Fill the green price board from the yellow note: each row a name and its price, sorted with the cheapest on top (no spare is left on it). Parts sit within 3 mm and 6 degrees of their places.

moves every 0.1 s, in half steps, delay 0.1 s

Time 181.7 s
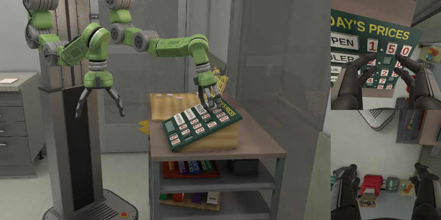C519 R443588505500600500599500516126t518426647i518574647m482574647r482426647e393546560 L547599565523597490529484406040t518528647i518472647m482472647r482528646e475540621

L498490622490456512500
L498494622496456506500
L498498622498456504500
L500502624498454502500e468506549
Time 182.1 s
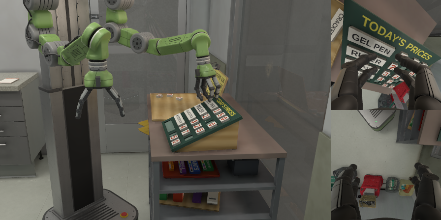C519 R443588505500600500599500516126t518426647i518574647m482574647r482426647e393546560 L546597589518598488557480420040t518528647i518472647m482472647r482528646e470544635

L500506624498454502500
L500508624500454502500
L500510624500454502500
L500510622498454502500
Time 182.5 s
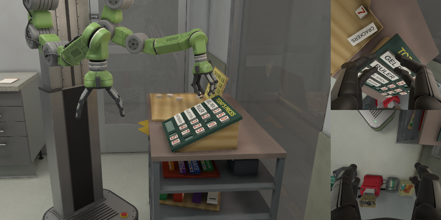C519 R443588505500600500599500516126t518426647i518574647m482574647r482426647e393546560 L547598614520598492579479442040t518528647i518472647m482472647r482528646e463545645

L500512622498454502500
L500512622500456500500
L500514622500456500500
L500516620500456500500
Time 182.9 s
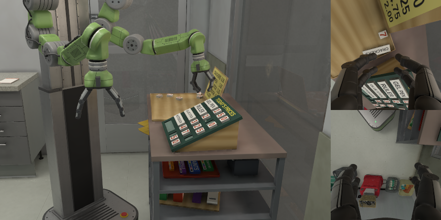C519 R443588505500600500599500516126t518426647i518574647m482574647r482426647e393546560 L547601639521598496593479470040t518528647i518472647m482472647r482528646e458547651

L498518620500454500500
L500520620500454500500
L500520620498456500500
L500522618498456500500
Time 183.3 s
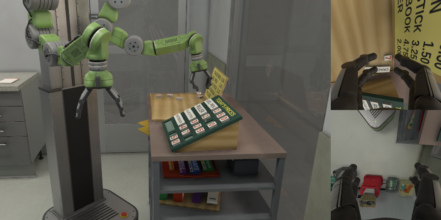C519 R443588505500600500599500516126t518426647i518574647m482574647r482426647e393546560 L547605663521598501598479501040t518528647i518472647m482472647r482528646e457549654

L500522618498456500500e519500523
L500526618500456500500
L500526618500456498500
L498530616498456498500
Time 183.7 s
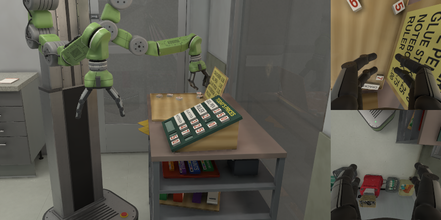C519 R443588505500600500599500516126t518426647i518574647m482574647r482426647e393546560 L548610687520598506593480531040t518528647i518472647m482472647r482528646e461550659

L500530616498456500500
L502534614500454506500
L502538612503454516500
L503540600503462528500
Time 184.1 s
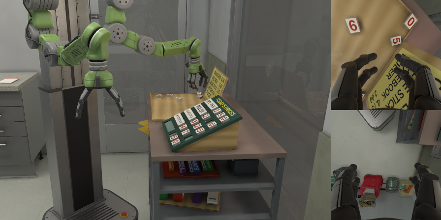C519 R443588505500600500599500516126t518426647i518574647m482574647r482426647e393546560 L548617711515598509579483559040t518528647i518472647m482472647r482528646e469551668

L505540586505470534500
L504538562505480532500
L501538536505490526500
L498528514503496516500
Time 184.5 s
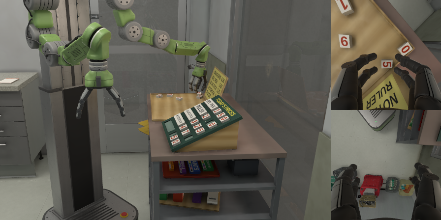C519 R443588505500600500599500516126t518426647i518574647m482574647r482426647e393546560 L548626727490599512568498573040t518528647i518472647m482472647r482528646e488544681

L496512502
hold
hold
hold
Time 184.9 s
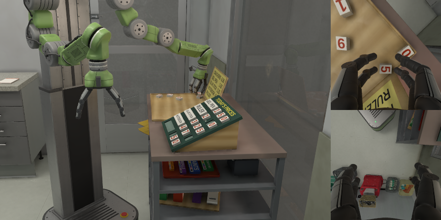C519 R443588505500600500599500516126t518426647i518574647m482574647r482426647e393546560 L548629728486598513567500574040t518528647i518472647m482472647r482528646e494542684

hold
hold
L498498498
hold
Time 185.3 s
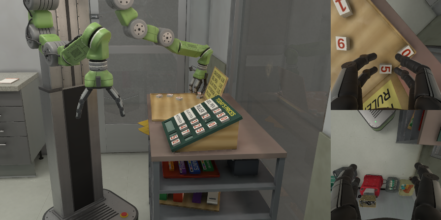C519 R443588505500600500599500516126t518426647i518574647m482574647r482426647e393546560 L548629728486598513567500574040t518528647i518472647m482472647r482528646e494542684

hold
hold
hold
L498518500
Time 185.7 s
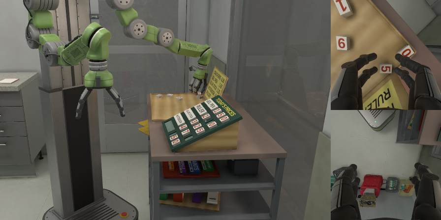C519 R443588505500600500599500516126t518426647i518574647m482574647r482426647e393546560 L548629728486598513567500574040t518528647i518472647m482472647r482528646e494542684

L498532500t500497500i500503500m500503500r500498500
L498528498t500495500i500505500m500505500r500495500
L498512500t500499500i500502500m500502500r500499500
Lt500491497i500513496m500513496r500487496
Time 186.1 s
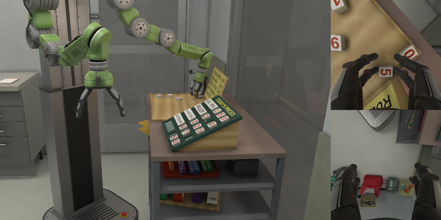C519 R443588505500600500599500516126t518426647i518574647m482574647r482426647e393546560 L548634728485598513567500574033t518524647i518475647m482475647r482525646e495542684

L496494500t500482493i500526490m500526490r500474490
L496486498t500478491i500531486m500532485r500468486
L496476498t500507503i500491504m500499501r500500501
L498462500
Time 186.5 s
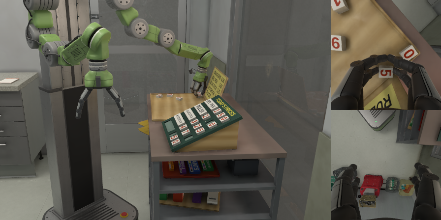C519 R443588505500600500599500516126t518426647i518574647m482574647r482426647e393546560 L548633728486598513567500574000t518509641i518497639m482478646r482523645e495543684

L498452500r500500501
L498466500r500499501
L496486500i500497500
Lr500498500
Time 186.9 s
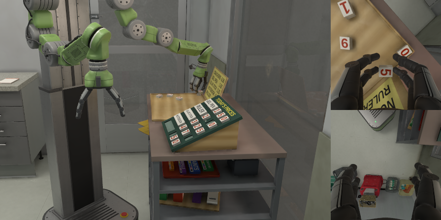C519 R443588505500600500599500516126t518426647i518574647m482574647r482426647e393546560 L548626728486598513567500574029t518523647i518478647m482476647r482525647e493542683

hold
Lm500502500r500497499
L496496494498500498500
L485488470490500498500r500497499
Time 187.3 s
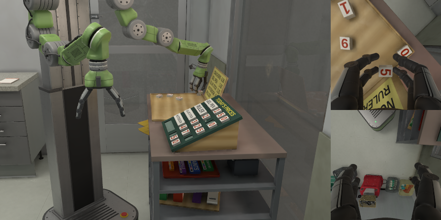C519 R443588505500600500599500516126t518426647i518574647m482574647r482426647e393546560 L548626728486598513567500574030t518523647i518477646m482475647r482524647e493541683

L474480443480502497500m500503499
L467474417476506497500r500497499
L463470401476508497500
L462472391482512501500m500503499
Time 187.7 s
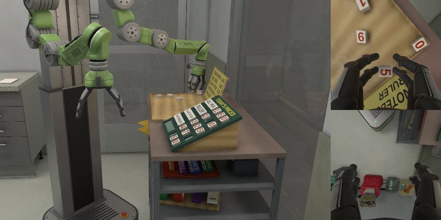C519 R443588505500600500599500516126t518426647i518574647m482574647r482426647e393546560 L544622715488599500569508572030t518523647i518477646m482476647r482524647e486543679

L464474387488512502500m500504499r500497499
L466476385496514502500
L468476385498514502500
L468478383500514502500r500496499
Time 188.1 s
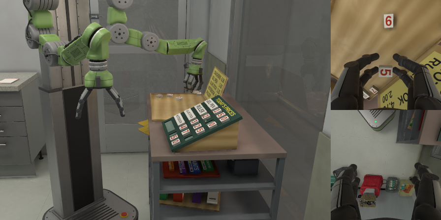C519 R443588505500600500599500516126t518426647i518574647m482574647r482426647e393546560 L537617692488599496575512565030t518523647i518477646m482476647r482524647e475546668

L470478383500512502500m500504499
L470480381502512502500
L470482383502514502500m500505499
L472484383502514502500
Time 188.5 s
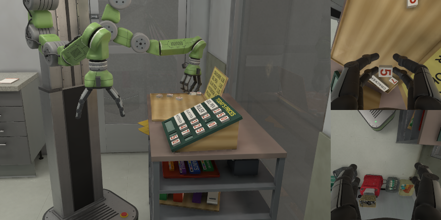C519 R443588505500600500599500516126t518426647i518574647m482574647r482426647e393546560 L531613668487599499581511558030t518523647i518477646m482476647r482524647e464546658

L474486383502514502500
L474486381502514500500
L474488383502512500500
L476488381502512500500
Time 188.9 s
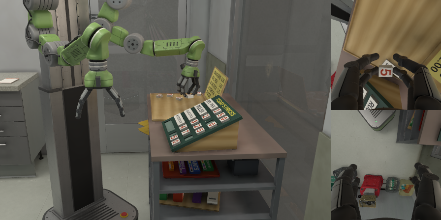C519 R443588505500600500599500516126t518426647i518574647m482574647r482426647e393546560 L526610644487599503586510550030t518523647i518477646m482476647r482524647e458547652

L478490381500514500500r500495498
L478494381500514500500m500505498
L478494381502512500500
L480496381502512500500m500506498r500495499
